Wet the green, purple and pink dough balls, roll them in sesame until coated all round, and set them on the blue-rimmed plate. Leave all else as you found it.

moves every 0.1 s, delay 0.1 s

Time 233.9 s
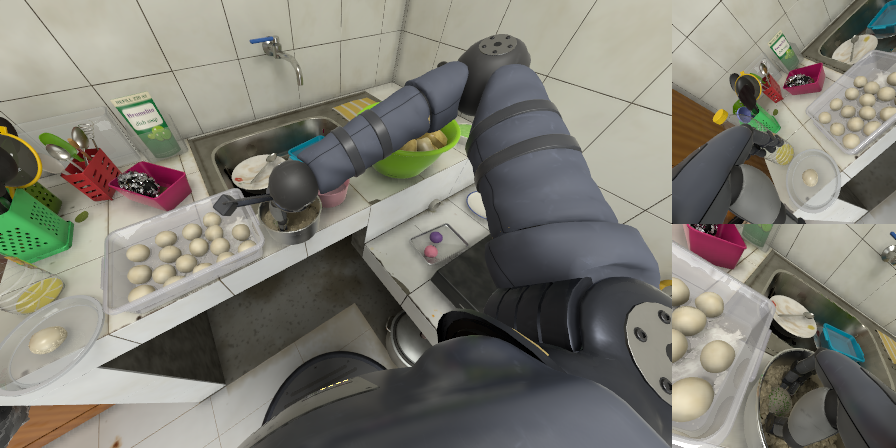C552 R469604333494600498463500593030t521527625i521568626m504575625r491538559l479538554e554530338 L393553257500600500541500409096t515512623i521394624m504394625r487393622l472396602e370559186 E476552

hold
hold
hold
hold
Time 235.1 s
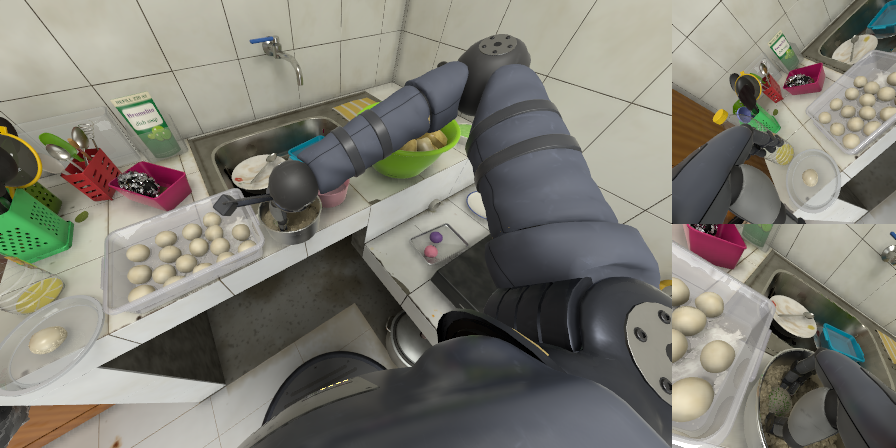C552 R469604333494600498463500593030t521527625i521568626m504575625r491538559l479538554e554530338 L393553257500600500541500409096t515512623i521394624m504394625r487393622l472396602e370559186 E476552

hold
hold
hold
hold
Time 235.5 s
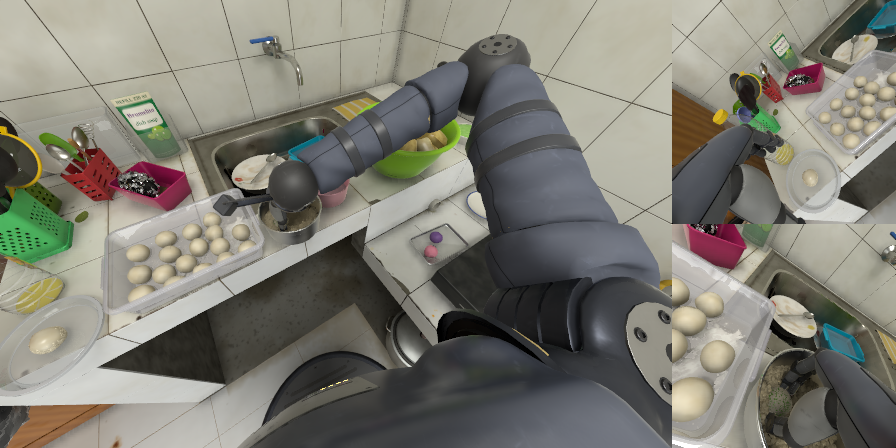C552 R469604333494600498463500593030t521527625i521568626m504575625r491538559l479538554e554530338 L393553257500600500541500409096t515512623i521394624m504394625r487393622l472396602e370559186 E476552

hold
hold
hold
hold
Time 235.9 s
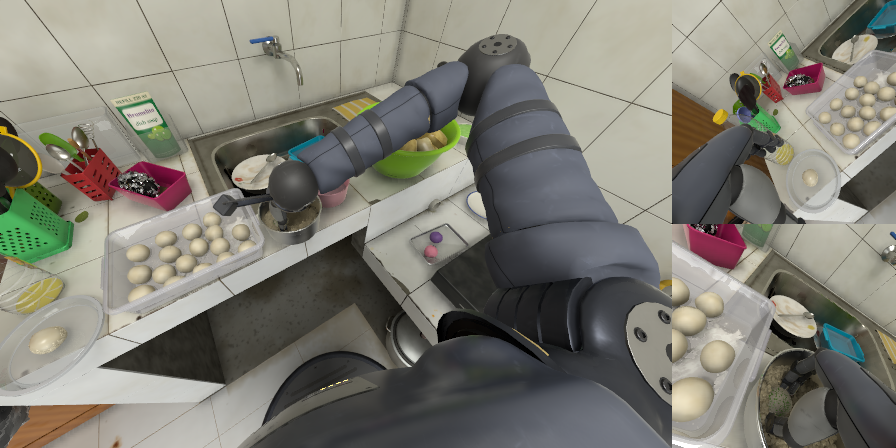C552 R469604333494600498463500593030t521527625i521568626m504575625r491538559l479538554e554530338 L393553257500600500541500409096t515512623i521394624m504394625r487393622l472396602e370559186 E476552

hold
hold
hold
hold
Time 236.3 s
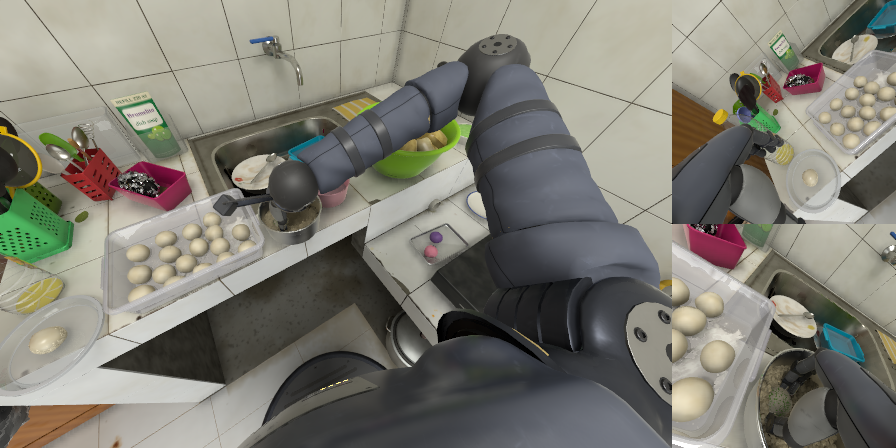C552 R469604333494600498463500593030t521527625i521568626m504575625r491538559l479538554e554530338 L393553257500600500541500409096t515512623i521394624m504394625r487393622l472396602e370559186 E476552

hold
hold
hold
hold
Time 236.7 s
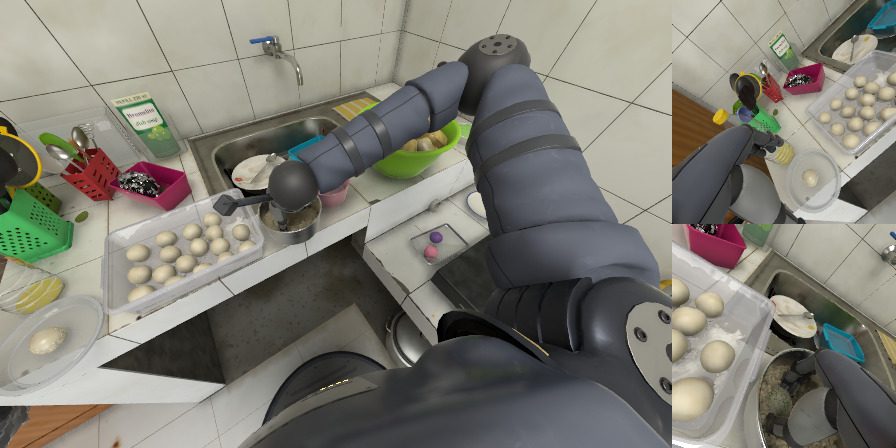C552 R469604333494600498463500593030t521527625i521568626m504575625r491538559l479538554e554530338 L393553257500600500541500409096t515512623i521394624m504394625r487393622l472396602e370559186 E476552

hold
hold
hold
hold
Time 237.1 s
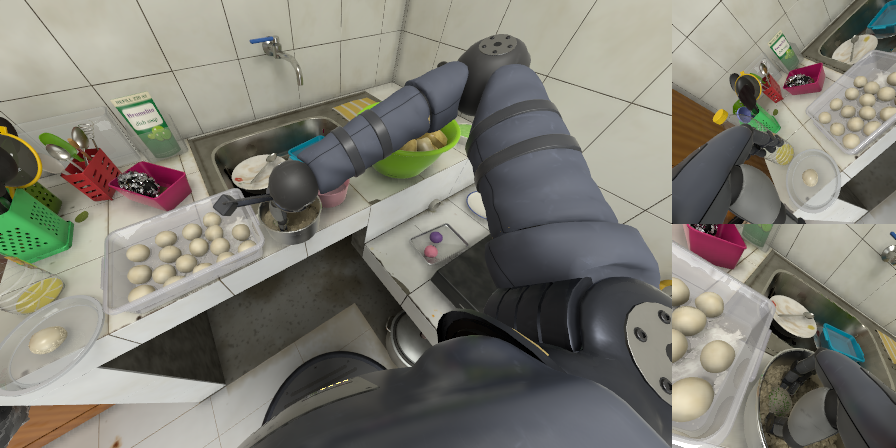C552 R469604333494600498463500593030t521527625i521568626m504575625r491538559l479538554e554530338 L393553257500600500541500409096t515512623i521394624m504394625r487393622l472396602e370559186 E476552

hold
hold
hold
hold
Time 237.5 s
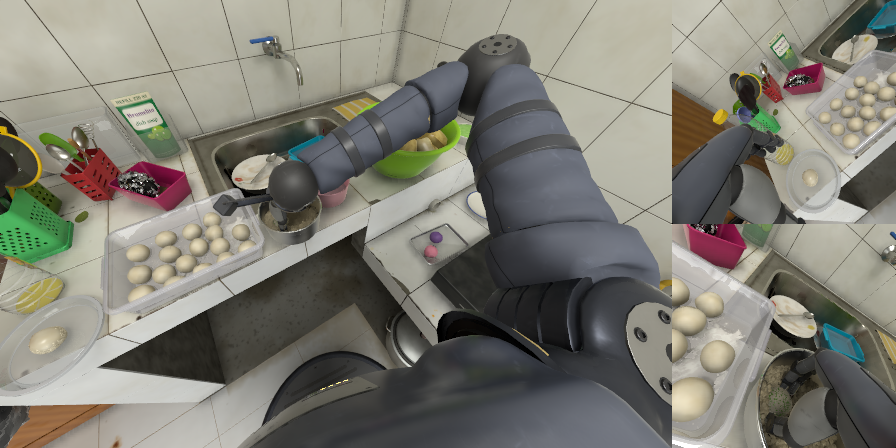C552 R469604333494600498463500593030t521527625i521568626m504575625r491538559l479538554e554530338 L393553257500600500541500409096t515512623i521394624m504394625r487393622l472396602e370559186 E476552

hold
hold
hold
hold
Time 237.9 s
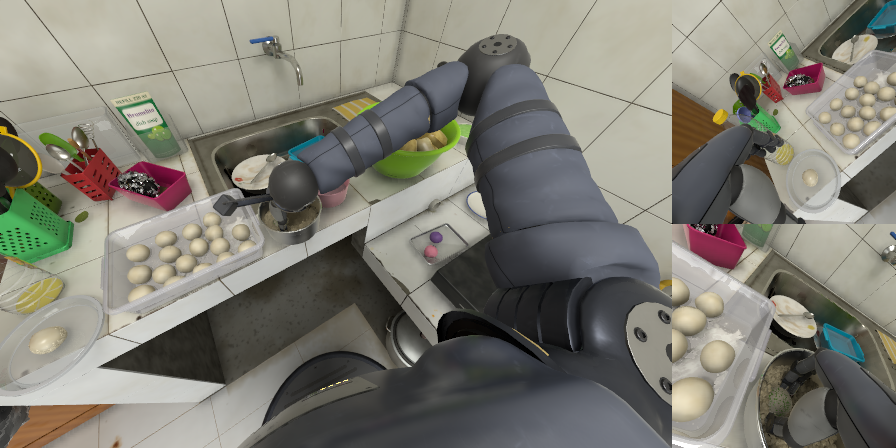C552 R469604333494600498463500593030t521527625i521568626m504575625r491538559l479538554e554530338 L393553257500600500541500409096t515512623i521394624m504394625r487393622l472396602e370559186 E476552

hold
hold
hold
hold
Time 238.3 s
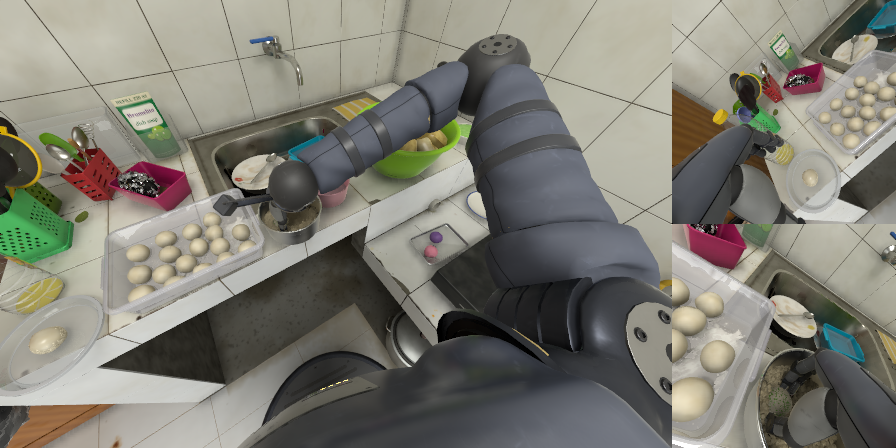C552 R469604333494600498463500593030t521527625i521568626m504575625r491538559l479538554e554530338 L393553257500600500541500409096t515512623i521394624m504394625r487393622l472396602e370559186 E476552

hold
hold
hold
hold
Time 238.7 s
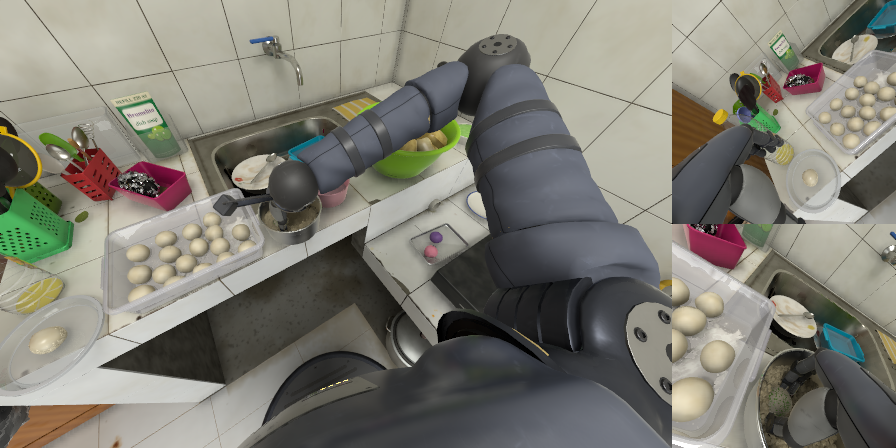C552 R469604333494600498463500593030t521527625i521568626m504575625r491538559l479538554e554530338 L393553257500600500541500409096t515512623i521394624m504394625r487393622l472396602e370559186 E476552

hold
hold
hold
hold
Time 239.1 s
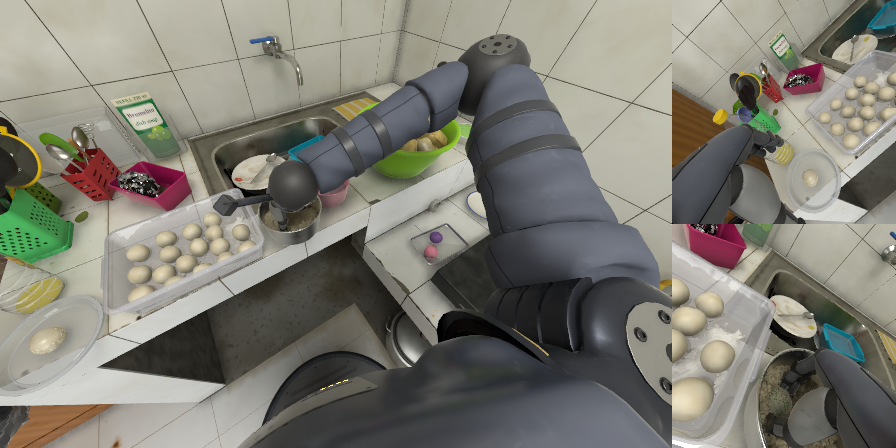C552 R469604333494600498463500593030t521527625i521568626m504575625r491538559l479538554e554530338 L393553257500600500541500409096t515512623i521394624m504394625r487393622l472396602e370559186 E476552

hold
hold
hold
hold
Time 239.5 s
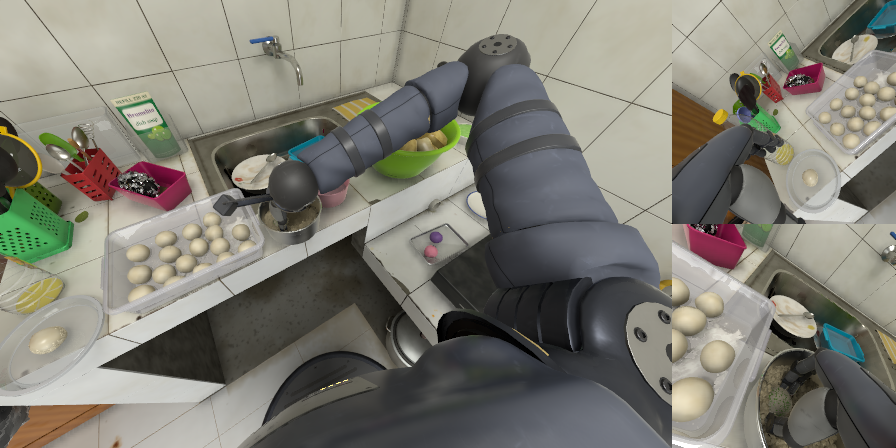C552 R469604333494600498463500593030t521527625i521568626m504575625r491538559l479538554e554530338 L393553257500600500541500409096t515512623i521394624m504394625r487393622l472396602e370559186 E476552

hold
hold
hold
hold
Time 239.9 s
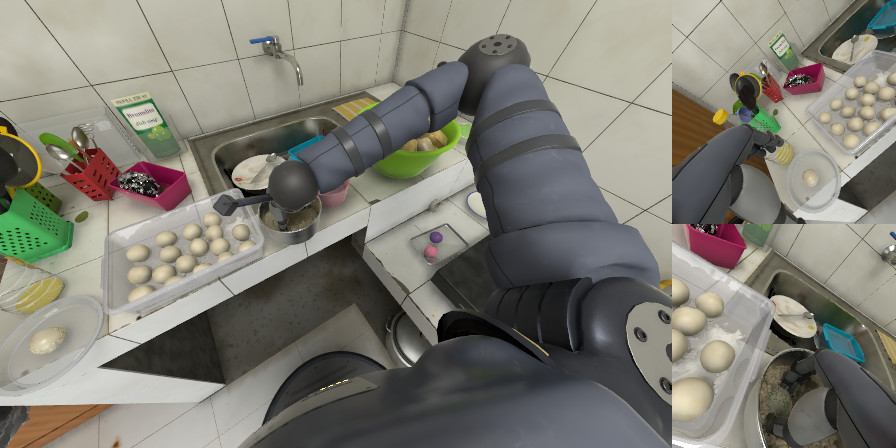C552 R469604333494600498463500593030t521527625i521568626m504575625r491538559l479538554e554530338 L393553257500600500541500409096t515512623i521394624m504394625r487393622l472396602e370559186 E476552

hold
hold
hold
hold
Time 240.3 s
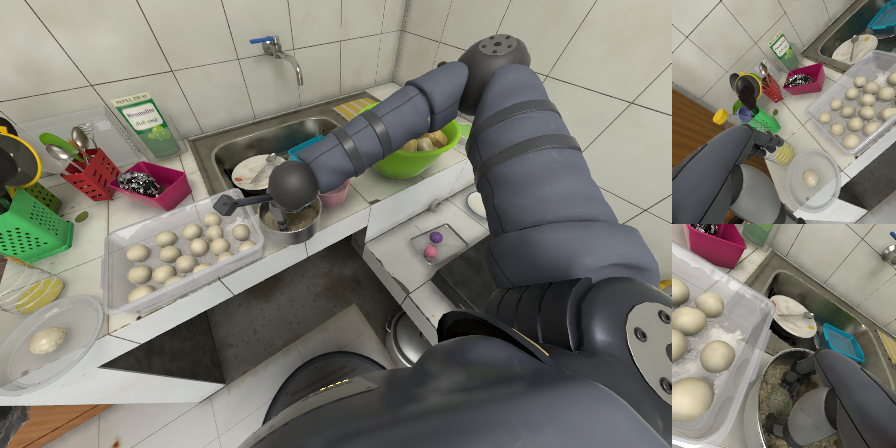C552 R469604333494600498463500593030t521527625i521568626m504575625r491538559l479538554e554530338 L393553257500600500541500409096t515512623i521394624m504394625r487393622l472396602e370559186 E476552

hold
Rm500495500
Rm500491501
Rm500491500
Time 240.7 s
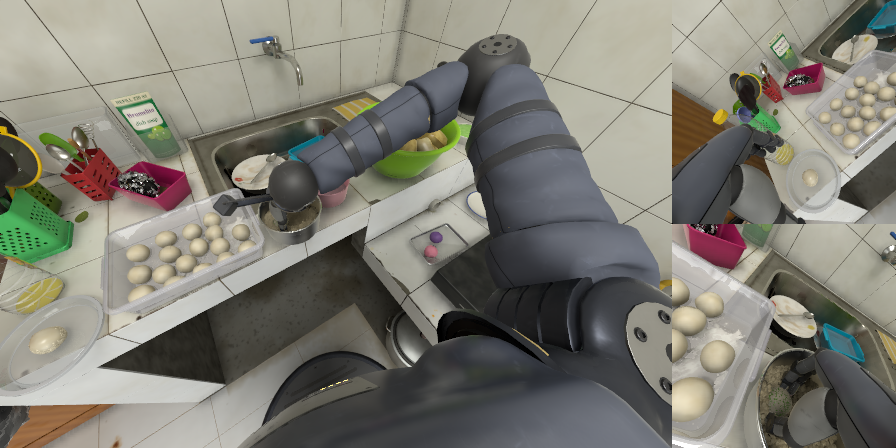C552 R469604333494600498463500593029t521527625i521568626m504574625r491538559l479538554e554530338 L393553257500600500541500409096t515512623i521394624m504394625r487393622l472396602e370559186 E476552

Rm500493500
hold
hold
hold
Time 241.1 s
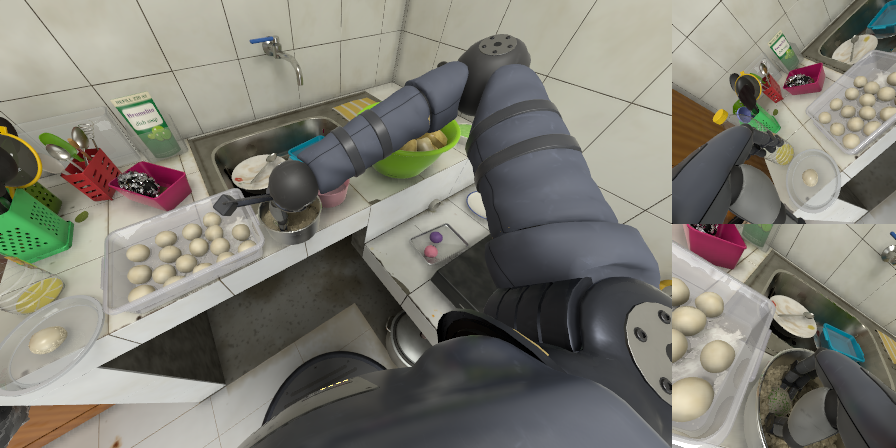C552 R469604333494600498463500593025t521527625i521568626m504565626r491538559l479538554e554530338 L393553257500600500541500409096t515512623i521394624m504394625r487393622l472396602e370559186 E476552

hold
hold
hold
hold
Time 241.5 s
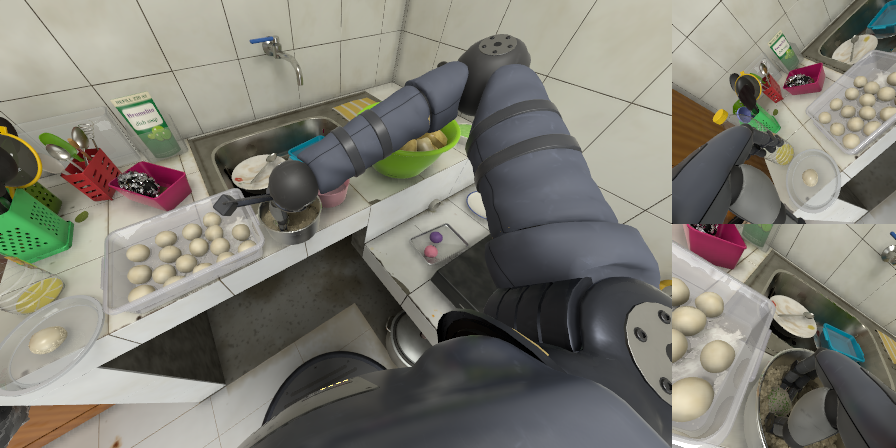C552 R469604333494600498463500593025t521527625i521568626m504565626r491538559l479538554e554530338 L393553257500600500541500409096t515512623i521394624m504394625r487393622l472396602e370559186 E476552

hold
hold
hold
hold
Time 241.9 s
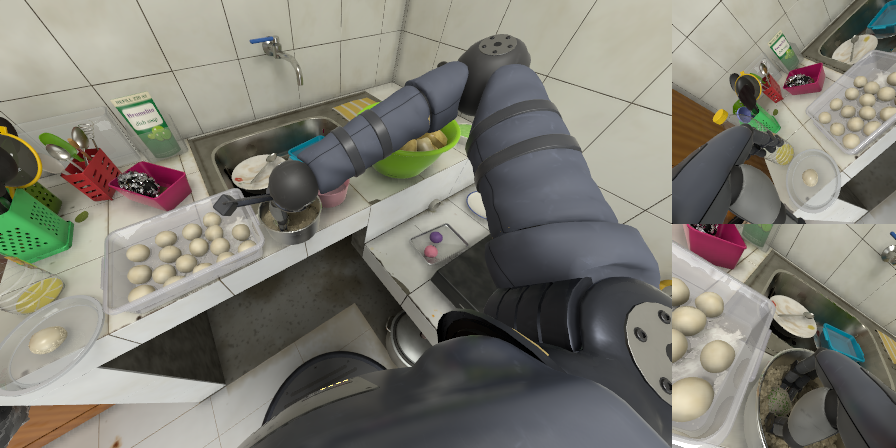C552 R469604333494600498463500593025t521527625i521568626m504565626r491538559l479538554e554530338 L393553257500600500541500409096t515512623i521394624m504394625r487393622l472396602e370559186 E476552

hold
hold
hold
R502490500500500499500
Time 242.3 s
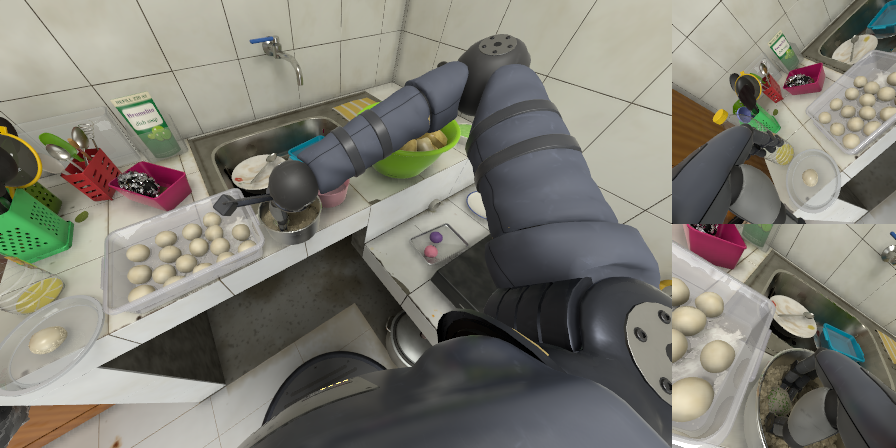C552 R469604333494600498463500593024t521527625i521568626m504565626r491538559l479538554e554530338 L393553257500600500541500409096t515512623i521394624m504394625r487393622l472396602e370559186 E476552

R504480500501500498500e503483495
R508471501502500495500
R512467500503500493500
R510469500502500495500
